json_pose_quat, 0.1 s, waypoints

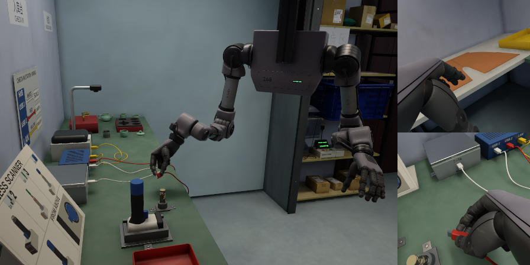R 463 -360 95, 60 29 -74, 4 -94 -34, 5, tips 15 37 123, 21 58 125, 5 57 124, -12 43 55, -28 40 51. L 378 308 140, 42 -20 -88, -84 -46 -30, 96, tips 15 12 123, 26 -105 124, 5 -106 125, -16 -106 122, -40 -102 103. Base. Camera 1405 232 569, -88 -40 -27, -43 90 3
{"right": {"position": [0.463, -0.360, 0.095], "rotation": [0.169, -0.933, 0.033, -0.316], "gripper": 0.005, "thumb": [0.015, 0.037, 0.123], "index": [0.021, 0.058, 0.125], "middle": [0.005, 0.057, 0.124], "ring": [-0.012, 0.043, 0.055], "little": [-0.028, 0.040, 0.051]}, "left": {"position": [0.378, 0.308, 0.140], "rotation": [0.031, -0.819, 0.521, -0.239], "gripper": 0.096, "thumb": [0.015, 0.012, 0.123], "index": [0.026, -0.105, 0.124], "middle": [0.005, -0.106, 0.125], "ring": [-0.016, -0.106, 0.122], "little": [-0.040, -0.102, 0.103]}, "base": [0.000, 0.000, 0.000]}

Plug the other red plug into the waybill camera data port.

{"right": {"position": [0.462, -0.361, 0.099], "rotation": [0.266, -0.913, 0.090, -0.296], "gripper": 0.000, "thumb": [0.020, 0.072, 0.105], "index": [0.019, 0.038, 0.116], "middle": [0.005, 0.041, 0.115], "ring": [-0.012, 0.043, 0.056], "little": [-0.027, 0.040, 0.051]}, "base": [0.000, 0.000, 0.001]}
